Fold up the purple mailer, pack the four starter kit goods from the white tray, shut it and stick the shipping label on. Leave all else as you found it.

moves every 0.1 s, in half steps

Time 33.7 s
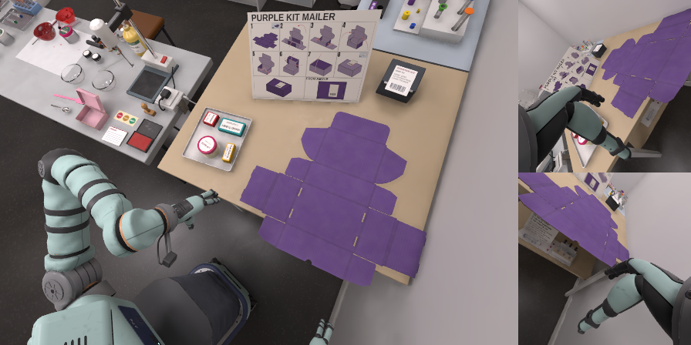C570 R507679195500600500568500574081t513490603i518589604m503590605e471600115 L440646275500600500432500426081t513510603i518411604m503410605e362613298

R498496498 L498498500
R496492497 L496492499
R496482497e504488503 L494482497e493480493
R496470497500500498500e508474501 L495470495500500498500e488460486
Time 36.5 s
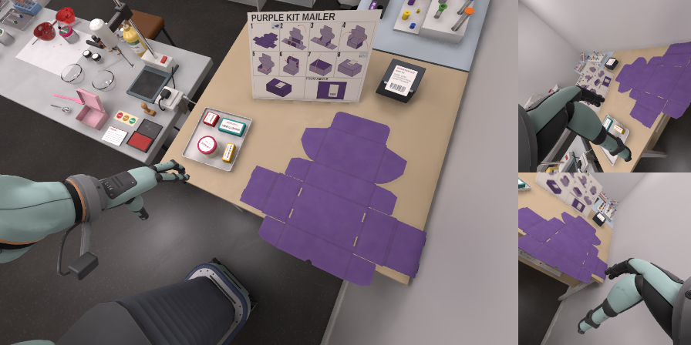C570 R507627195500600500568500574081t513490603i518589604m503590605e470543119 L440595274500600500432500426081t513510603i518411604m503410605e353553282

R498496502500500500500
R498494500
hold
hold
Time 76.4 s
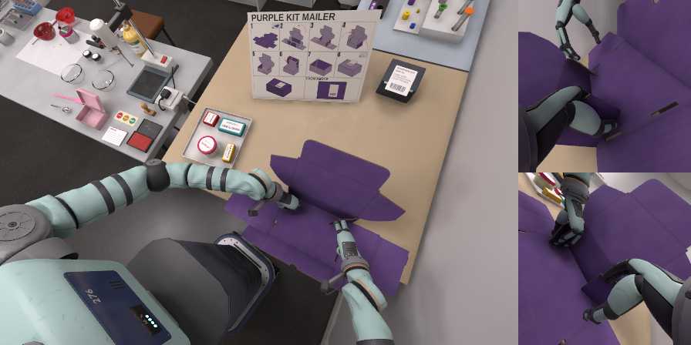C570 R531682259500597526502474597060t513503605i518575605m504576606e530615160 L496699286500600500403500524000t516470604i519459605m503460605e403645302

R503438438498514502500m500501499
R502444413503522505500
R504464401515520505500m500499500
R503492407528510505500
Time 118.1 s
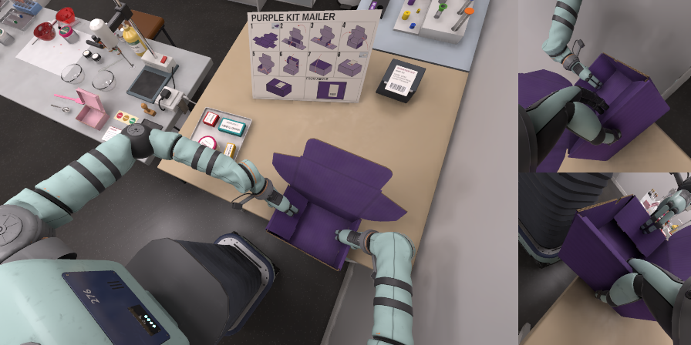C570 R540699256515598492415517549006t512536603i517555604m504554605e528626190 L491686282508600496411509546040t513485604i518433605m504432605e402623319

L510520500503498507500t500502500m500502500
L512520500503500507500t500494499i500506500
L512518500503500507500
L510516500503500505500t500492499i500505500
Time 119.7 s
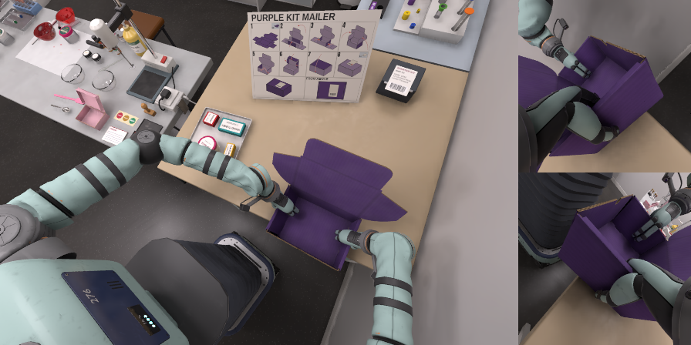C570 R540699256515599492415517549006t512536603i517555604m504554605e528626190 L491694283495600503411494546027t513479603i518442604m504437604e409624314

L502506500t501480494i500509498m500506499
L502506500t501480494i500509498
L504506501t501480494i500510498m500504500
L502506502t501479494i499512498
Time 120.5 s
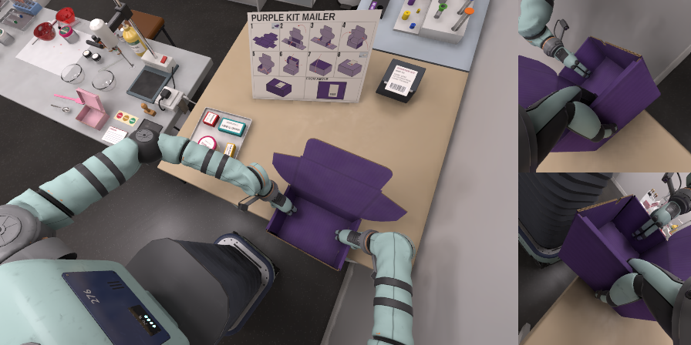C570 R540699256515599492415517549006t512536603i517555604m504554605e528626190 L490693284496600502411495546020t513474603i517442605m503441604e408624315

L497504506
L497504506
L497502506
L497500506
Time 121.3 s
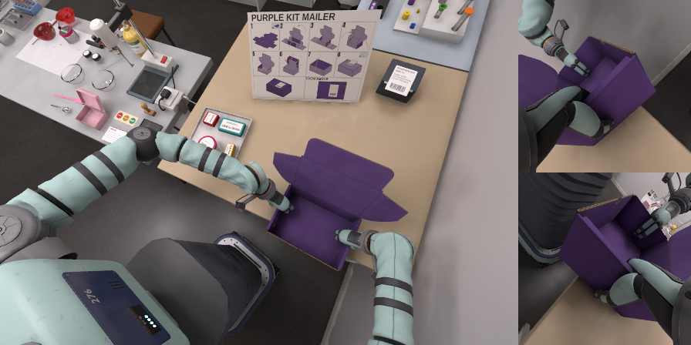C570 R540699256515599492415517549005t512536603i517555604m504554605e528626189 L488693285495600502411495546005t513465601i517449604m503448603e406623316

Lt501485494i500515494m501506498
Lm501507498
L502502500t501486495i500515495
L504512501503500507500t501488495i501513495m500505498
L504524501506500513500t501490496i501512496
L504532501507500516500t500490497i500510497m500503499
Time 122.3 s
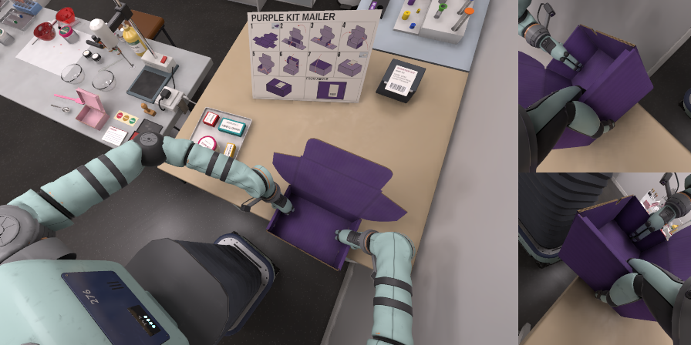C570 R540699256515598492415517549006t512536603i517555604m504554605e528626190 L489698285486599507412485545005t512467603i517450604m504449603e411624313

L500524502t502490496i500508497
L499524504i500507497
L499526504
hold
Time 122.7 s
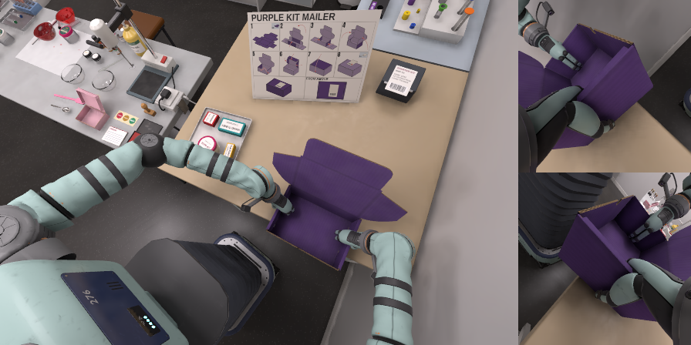C570 R540699256515599492415517549006t512536603i517555604m504554605e528626190 L489698285486599507412485545005t512467603i518450604m504448604e411624312

R503530494
hold
L500524502501500504500
R503528494i500499499 L500522502i499508498
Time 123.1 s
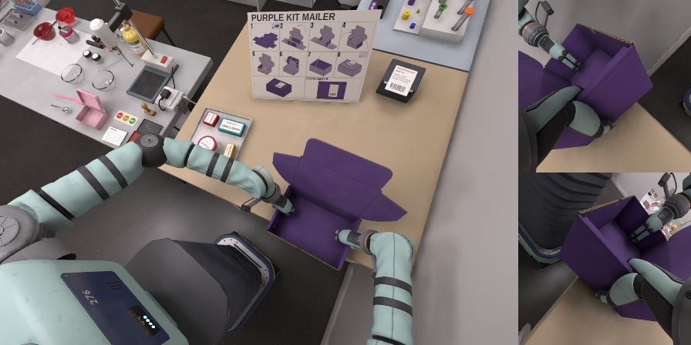C570 R540699256515599492415517549006t512536603i517555604m503554605e528626190 L489698285486599507412484545005t512467602i518450604m504448604e411624312

R503518494t503515493m500493498 L500512502t502489496
R503506494t503516493 L500502502m500502499
R503496496i500499500 L500492502i500509497
R501486496 L500482500
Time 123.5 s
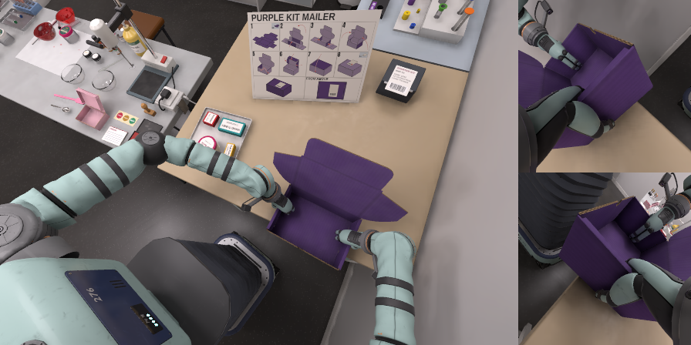C570 R541698256515598491415518549005t512537603i517556604m503554605e529626189 L489698285485599507412484545006t512467602i517449604m504447604e411624313

R499484496 L496484497
hold
L494496499
Rt502514494i500497499m501490497
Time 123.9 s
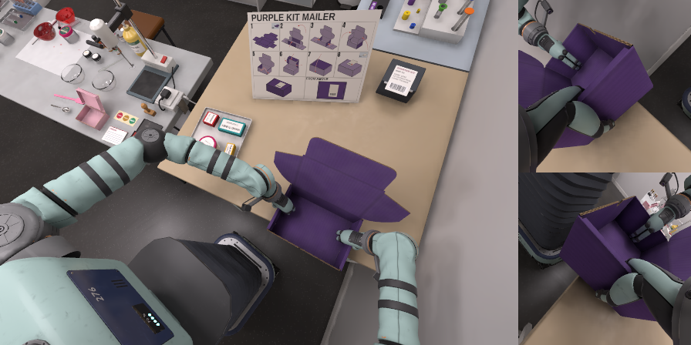C570 R541696256515598491415517549005t512537603i517556604m503555605e529625188 L489696285485599507412483545006t513467602i518449604m504447604e411622314

B501500501
B506498511
B516496528
B527494544
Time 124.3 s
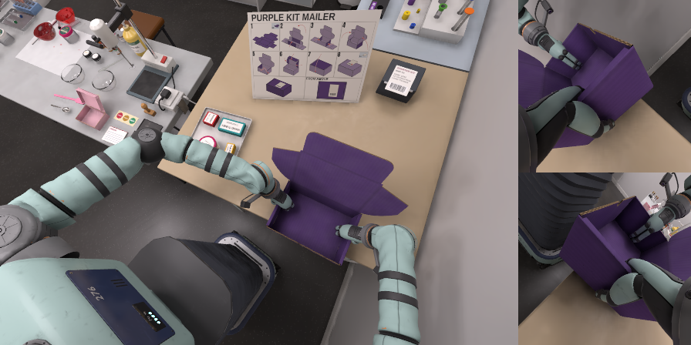C570 R541696260515598492413517547005t513537603i517556604m504555606e533625195 L488695288485599507411483543006t513467602i518449604m504447604e409622316

B533493553
B533493555
B529494549
R493492495 L491494494 B520496534
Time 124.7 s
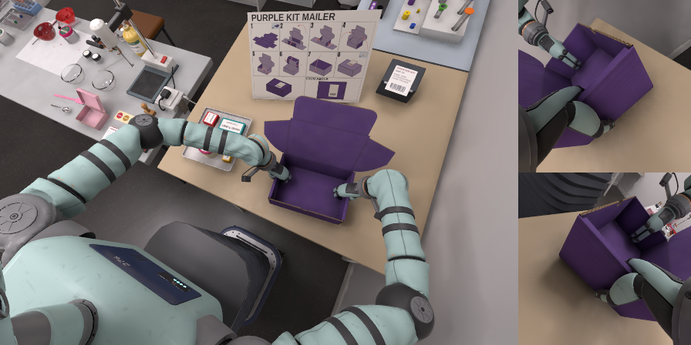C570 R543698295516599494406517531005t513537603i517556604m504555606e545625225 L487697313483598503405483527006t513467602i518449604m504447604e403622324

B509498515
hold
hold
hold
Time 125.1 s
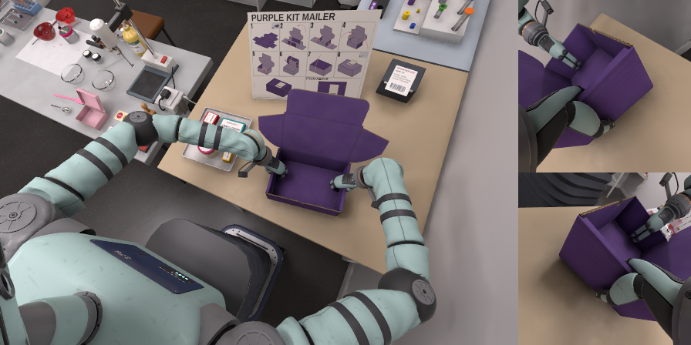C570 R541696298517598495406517528005t513537603i517556604m504555606e546625229 L484695315484599504404483524006t513466602i518449604m504447604e402622326

hold
hold
hold
hold
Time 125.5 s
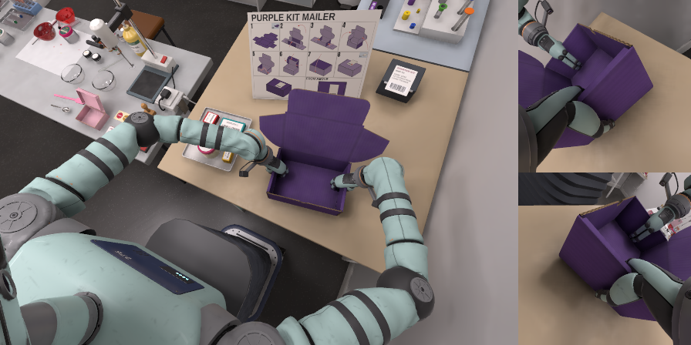C570 R542697299516599494406517528005t513537603i517556604m504555606e546625230 L485696316483599503405483524006t513467602i518449604m504447604e402622325

hold
hold
R474490511500502500500 L475492514500502498500
R448484527502504500500 L454488532501504496500
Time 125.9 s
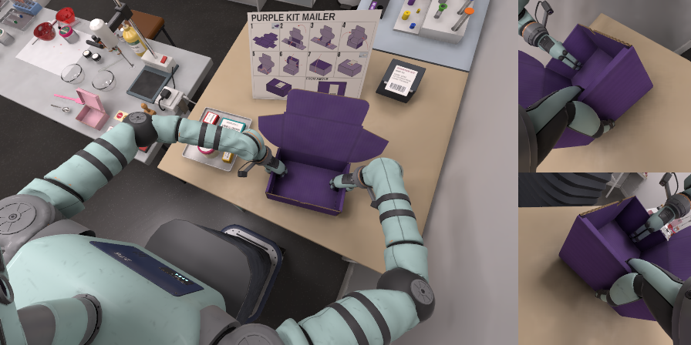C570 R540696299516599495406517529005t513537603i517556604m504555606e546625230 L483695316484599504405484525006t513467603i518449604m504448604e400622327

R428488536500506498500 L433492545500506498500
R416494538500508500500 L422498551500506500500
R420498536500508500500 L426502548500506500500
R433504531500506500500 L438504540500506502500
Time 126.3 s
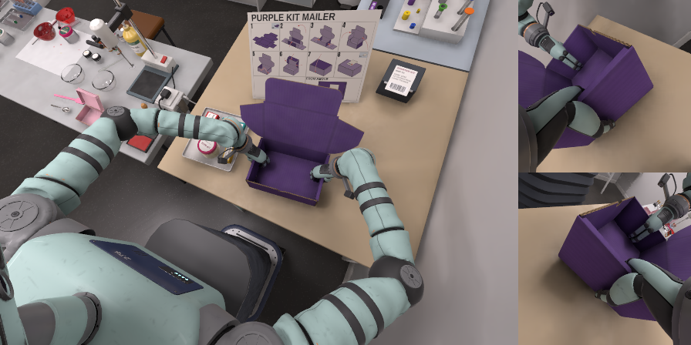C570 R524695308517598494407518534005t513537603i517555604m504554606e543626236 L468695327486599504405485529006t513467603i518450604m504448604e385621331

R456508518 L459506525502504502500
R478508508 L480510511
R491506503500502500500 L493508503
R496504499 L498504500
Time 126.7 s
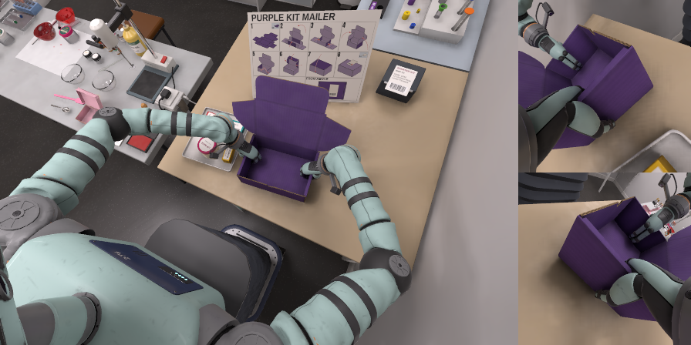C570 R517698311516598494408517535005t513537603i517555604m504554606e540628239 L462697331486599505406485531006t513467603i518450604m504448604e380622331

hold
L498498498
L498498498
hold
Rt501511495i500499500m500493497 Lt501491497i499507498m500501500
Rt500504499i500499500m500497499 Lt500497499i500502499
Rt500499500i500501500m500501500 L498496498500500500500t500501500i500499500m500499500
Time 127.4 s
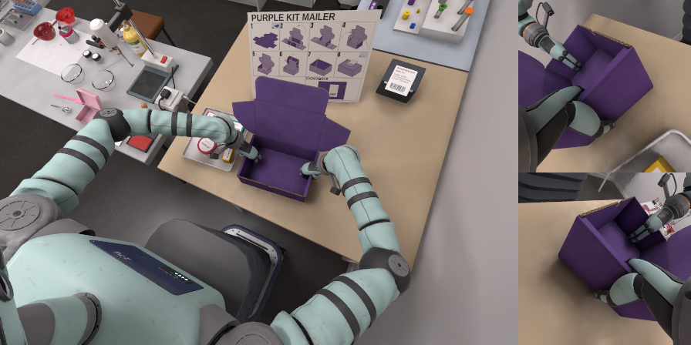C570 R517698311516599494408517535007t512535604i517555604m504554605e540629239 L462698331486599505406485531007t513468603i518449604m504448604e380622331

Rt500499500i500502500 Lt500501500i500499500m500499500
R496492497t500499500i500503500m500502500 L496494499t500502500i500498500m500498500
R498474498t500498500i500503500m500503500 L496474497t500502500i500498500m500497500
R498452498t500493500i500506501m500506500 L498452498t500508500i500494500m500494500
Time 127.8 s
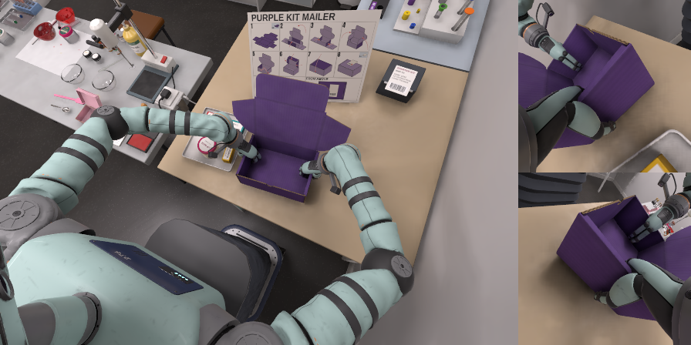C570 R517694311516599494408517535012t512533604i517558604m504558606e541627239 L461694331486599505406485531012t512471603i518446604m504445604e379621332

R498432498t501480499i500512501m500511499 L498432498t500517501i500488501m500488501
R498418498500500500500t501478499m500507499 L498420500t501526500i500483501m500484501
R502412498502502502500t500486500i500506501m500502500 L496414501500496498500t500523501i500481501m500483502e487444516
R512414492505508507500t500496500i501500500 L483414503499490496500t500519500i500481500m500480500
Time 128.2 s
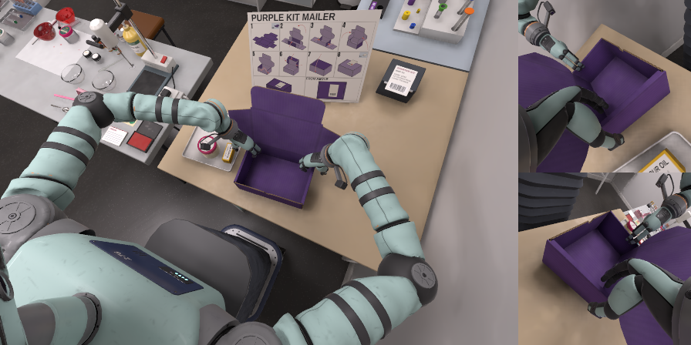C570 R518677311515599495408516537041t513513604i517569605m504565605e546619237 L461677331487599505405486529056t513496604i518427606m504427606e376610335

R545426476511520518500t500501501i500497500 L446432519498472489500t500516500i500485500m500481500
R579442459515530529500i500496500e532478412 L408454534499454486500t500513499i500490499
R583460448514528525500i500496500e526480413 L388484537499450486500i500493499
R571474446509520516500 L381512537500454490500i500496499
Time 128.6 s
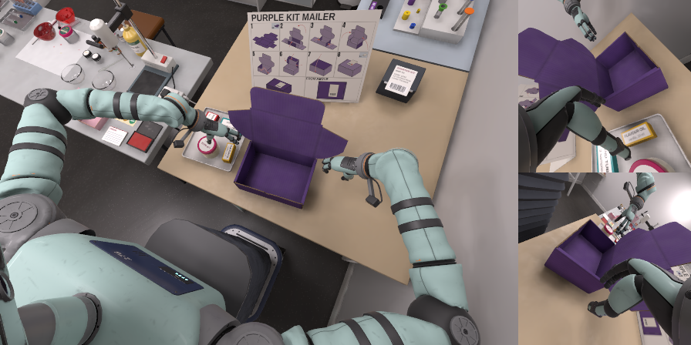C570 R533666302498600504416496554037t513515604i518565605m504564605e553612220 L441670339496600501400496496081t513510603i518415605m504411605e353602333

R544486459504512511500 L396530534499462494500m500499500
R523492474501506506500 L415538529499468496500
R509498485 L437538521499474496500
R499498494500500502500 L457532513498480498500
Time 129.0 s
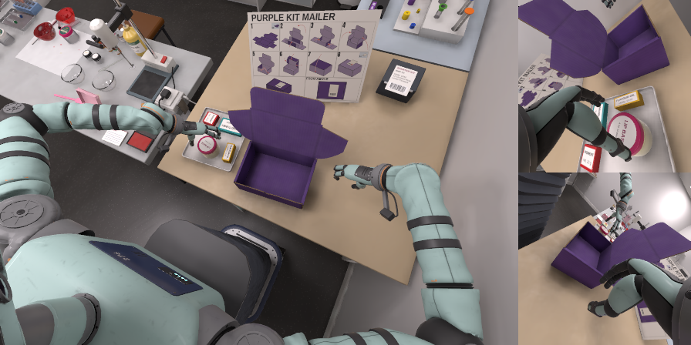C570 R537664297494600505419492558036t513515605i518564605m504564605e554611212 L424678344500600500404500473081t513510603i518411604m504411605e336604326

R499496496500500502500 L477518506
hold
hold
hold
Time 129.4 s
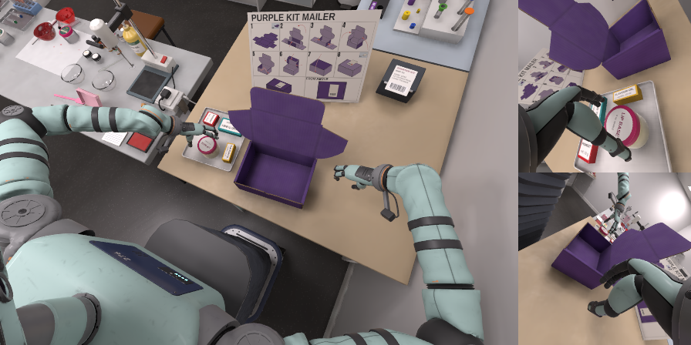C570 R538664296493600505419491558036t513515605i518564605m504564605e554611212 L422680345500600500404500471081t513510603i518411604m504411605e335605325

R498498500
hold
R496496497 L496494497
R495494495 L495494495
hold
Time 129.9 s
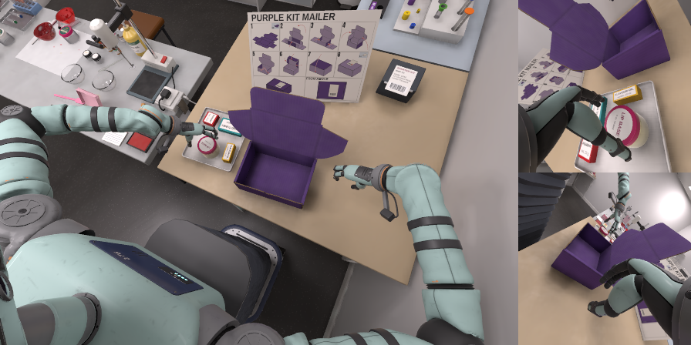C570 R537664296493600505419491558036t513515605i518564605m504564605e554611211 L422679345500600500404500471081t513510603i518411604m504411605e334605325

hold
hold
hold
hold
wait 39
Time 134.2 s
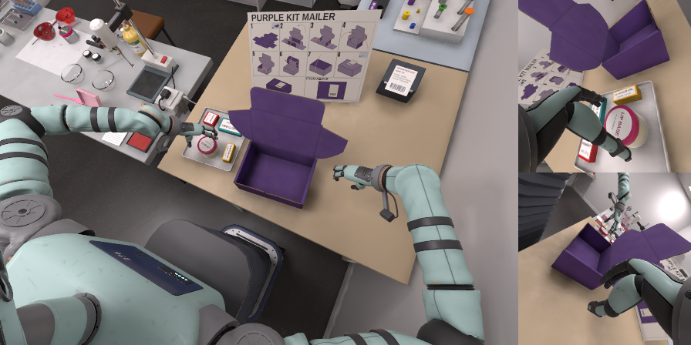C570 R537664296493600505419491558036t513515605i518564605m504564605e554611211 L422679345500600500404500471081t513510603i518411604m504411605e334605325

L502518502
L505540505500498498500
L506540503
L502530500
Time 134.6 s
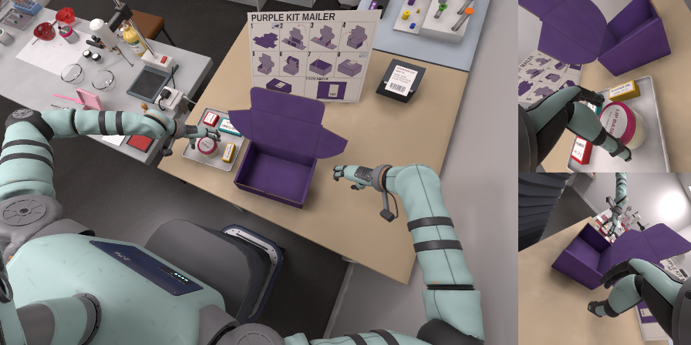C570 R537664296493600505419491558036t513515605i518564605m504564605e554611211 L423686345501600500404500470081t513510603i518411604m504411605e336610325

L498526498502500500500
L498524498
L500514498
L498502498
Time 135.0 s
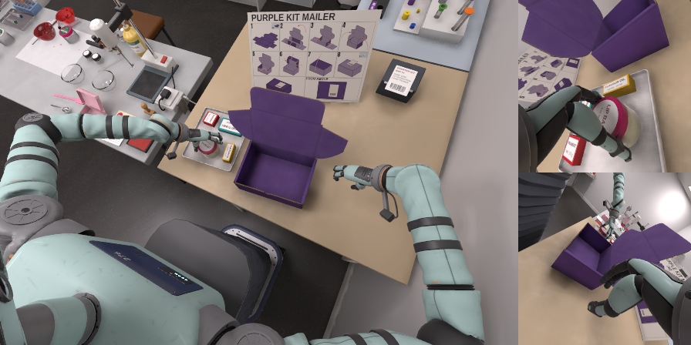C570 R537664296493600505419491558036t513515605i518564605m504564605e554611211 L423691345500600500404501471081t513511603i518411604m504411605e337613325

hold
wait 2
Lt500491501i500508501m500505500
hold
Lt500495501i500507501
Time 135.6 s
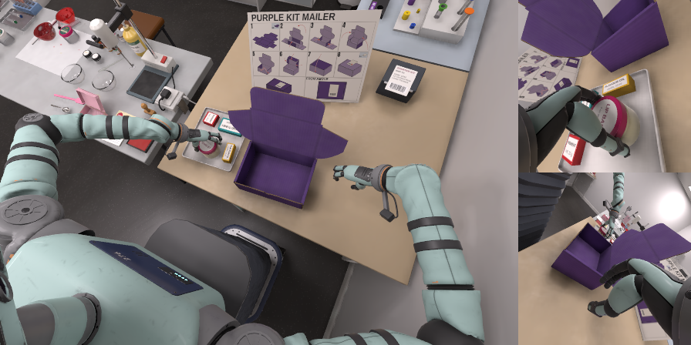C570 R537664296493600505419491558036t513515605i518564605m504564605e554611211 L423691345500600500404500470076t513505604i518417605m504414605e337613325

Lt500501500i500505500m500505500
Li500501500m500505500
Li500499500m500505500
Lm500505500
Lm500505500
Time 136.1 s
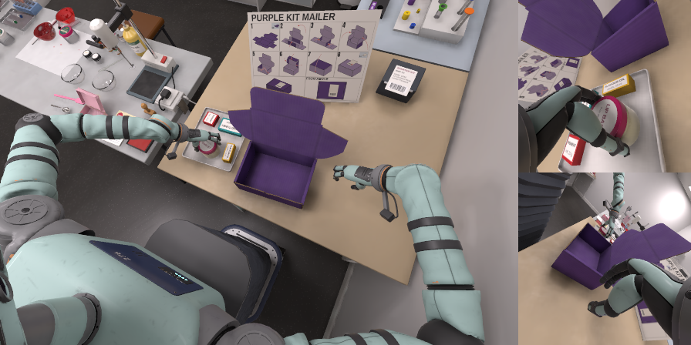C570 R537664296493600505419491558036t513515605i518564605m504564605e554611211 L423691345500600500404500470074t513506604i518418605m504421605e337613325

Lm500501500
Lt500491502i500505501m500501500
Lt500482502i500510501m500503500
Lt500477502i499513501m500507500
Lt500480501i499512501
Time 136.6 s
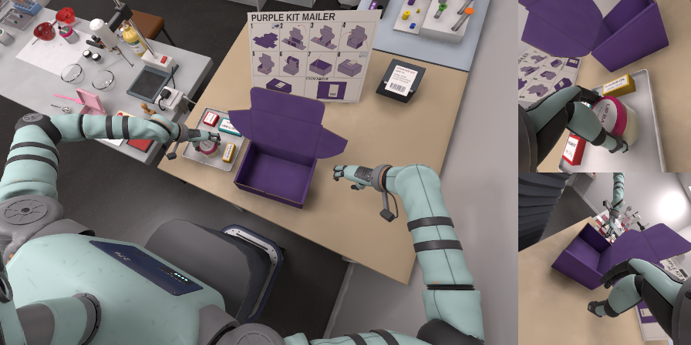C570 R537664296493600505419491558036t513515605i518564605m504564605e554611211 L423691345500600500404501470067t513501605i518421606m504421605e337613325

Li499513501m500509500
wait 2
L498484498
L500468498
L514442492500504500500
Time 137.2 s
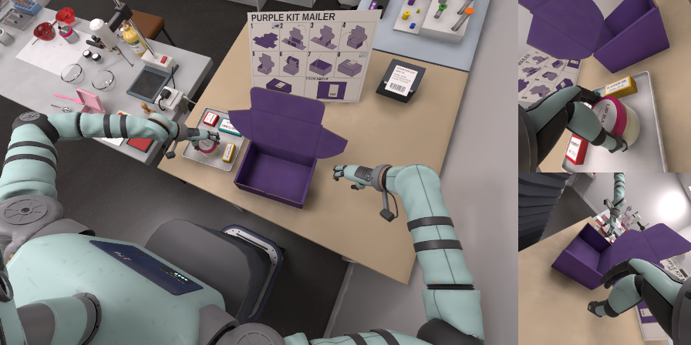C570 R537664296493600505419491558036t513515605i518564605m504564605e554611211 L423688345500600500404500470067t513500605i518421606m503421606e336611325

L531420483500510500500
L558414470500516498500
L583418458501522496500
L596430452501524496500
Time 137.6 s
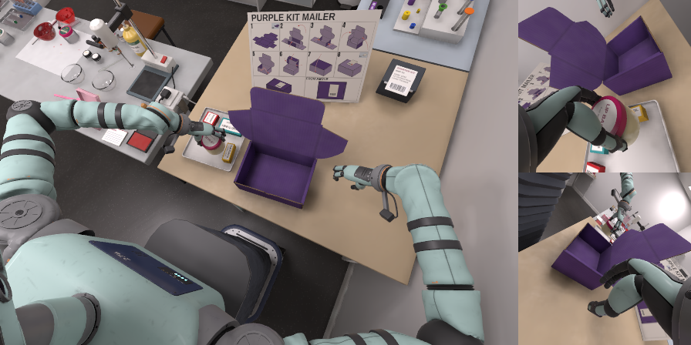C570 R537664296493600505419491558036t513515605i518564605m504564605e554611211 L435671340502600501402502482067t513500605i518421606m503422606e342604329

L605442450500524498500
L609458447498522498500
L609474447498520500500e610502522
L601492449500518500500e607504513
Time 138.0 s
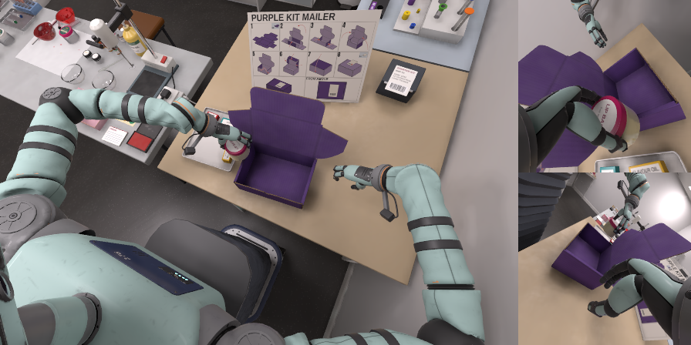C570 R537664296493600505419491558036t513515605i518564605m504564605e554611211 L460662328502600500400502499067t513500605i518421606m503422606e364604336

L589508455500514500500e599516502
L569518466500512502500
L547518476502508502500
L521512486502504500500
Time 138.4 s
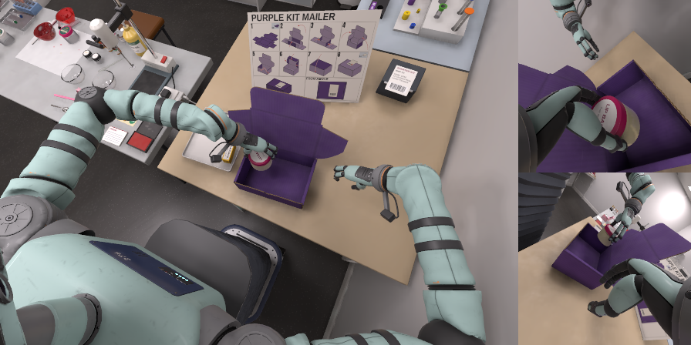C570 R537664296493600505419491558036t513515605i518564605m504564605e554611211 L476666321500600500400500508067t513500605i518421606m503422606e382607335

L503502494
hold
hold
hold
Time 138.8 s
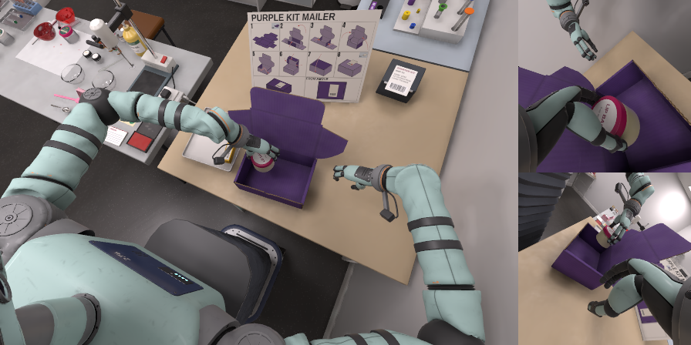C570 R537664296493600505419491558036t513515605i518564605m504564605e554611211 L477667320500600500400500509067t513500605i518421606m503422606e383608335

hold
L498528500
L498560500
L496570499
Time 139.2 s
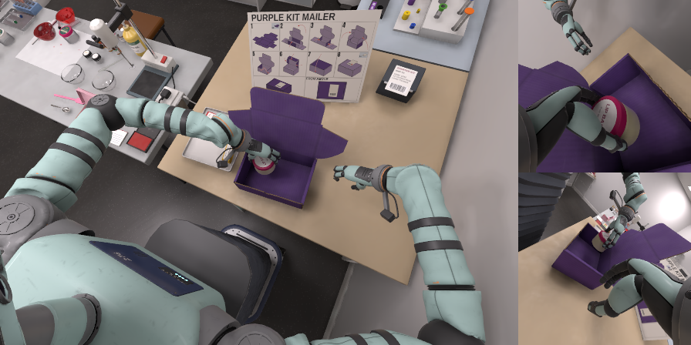C570 R537664296493600505419491558036t513515605i518564605m504564605e554611211 L477676320500600500400500509067t513500605i518421606m503422606e384612334

L496572499
L496562497
L498546498
L498530500
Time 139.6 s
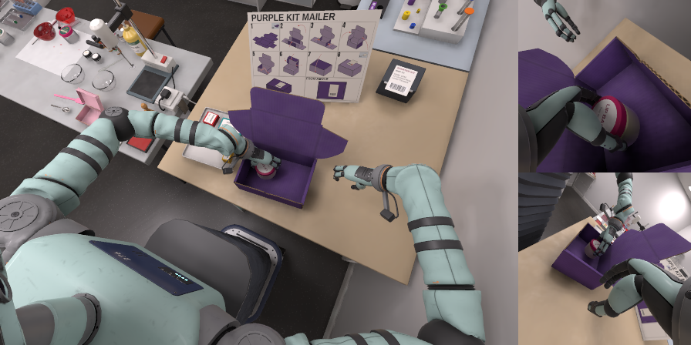C570 R537664296493600505419491558036t513515605i518564605m504564605e554611211 L477689320500600500400500509067t513500605i518421606m503422606e385621331

L498518498
L496506499
hold
hold
L498496498
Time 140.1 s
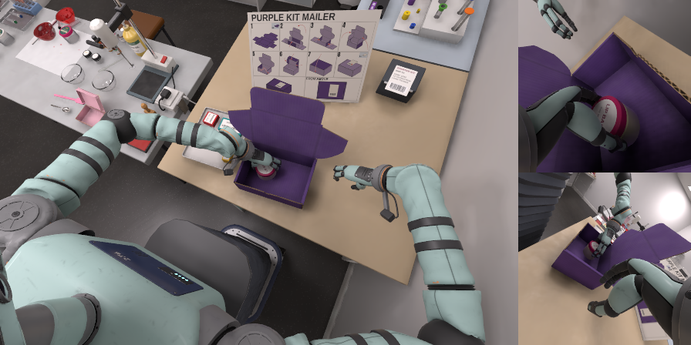C570 R537664296493600505419491558036t513515605i518564605m504564605e554611211 L477691320500600500400500509067t513500605i518421606m503422606e385623330

Lt500487501i500510501m500507500
Lt500496501i500503501m500502500
Lt500501500i500499500m500499500
Lt500501500i500499500m500499500
Lt500501500i500499500m500498500
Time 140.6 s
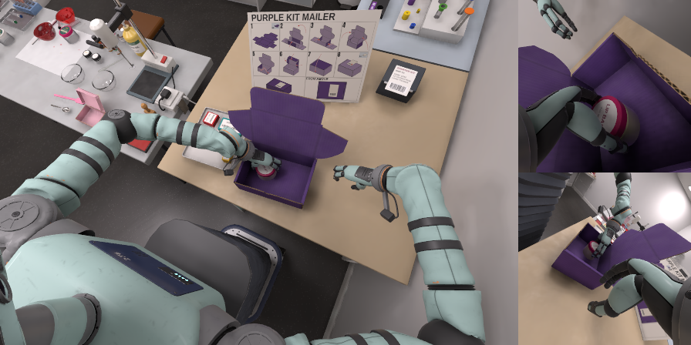C570 R537664296493600505419491558036t513515605i518564605m504564605e554611211 L477691320500600500400500509071t512503605i518419606m503420606e385623330

Lt500501500i500498500m500498500
Lt500502500i500497500m500496500
Lt500502500
Li499499500m500498500
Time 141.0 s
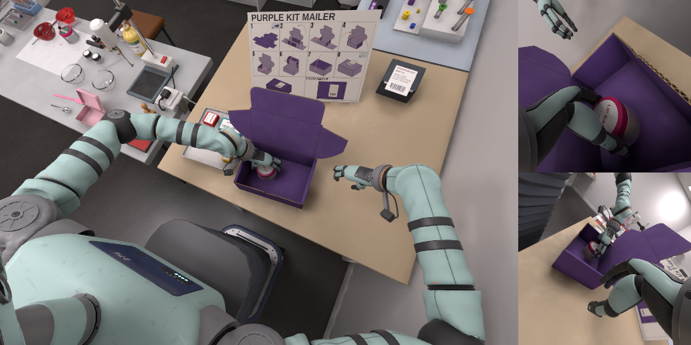C570 R537664296493600505419491558036t513515605i518564605m504564605e554611211 L477691320500600500400500509079t512507604i518415605m503416606e385623330

hold
L496492499
L498460500
L496424501500498500500
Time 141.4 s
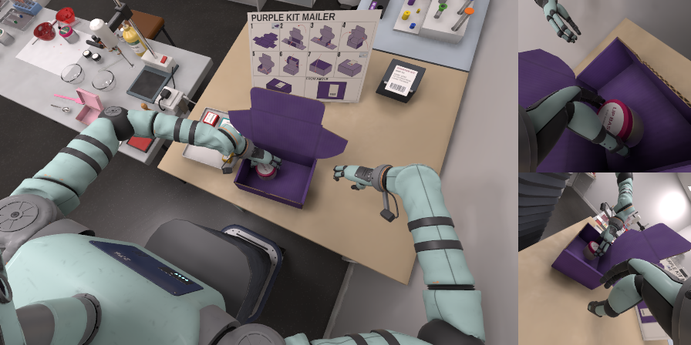C570 R537664296493600505419491558036t513515605i518564605m504564605e554611211 L477685320500600500400500509079t512507604i517415605m503416606e385621331

L477410504498492500500m500498500
L453412512496482499500i500499500
L418436524496468501500t500501500
L388464533493456503500
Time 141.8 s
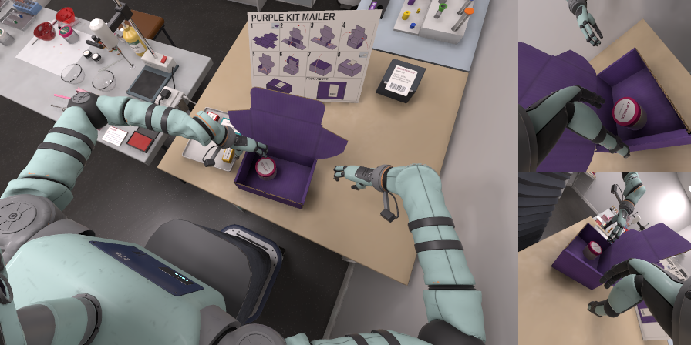C570 R537664296493600505419491558036t513515605i518564605m504564605e554611211 L464669324500600498400500490080t512507604i517414605m503414606e372610335

L377482539493450503500m500499499
L378494547496446501500
L389504563500438502500
L406514579502432500500
